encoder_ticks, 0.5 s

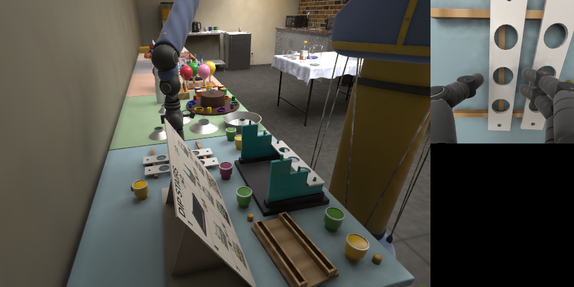R joints 82 55 -119 91 -54 -5 63, 708 -475 49, 0 1 -100, 45 89 1, 62, tips 0 -43 177, 15 42 178, -15 41 178. Torso joints 878. Base. Camera 1147 303 543, -56 -68 -47, -76 65 -3
2985,2669,696,3085,1428,1992,2762,62,0,-43,177,15,42,178,-15,41,178,878,0,0,2048

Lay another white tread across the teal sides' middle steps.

2960,2664,697,3064,1450,1988,2748,53,0,-38,177,15,37,178,-15,37,178,878,0,0,2048
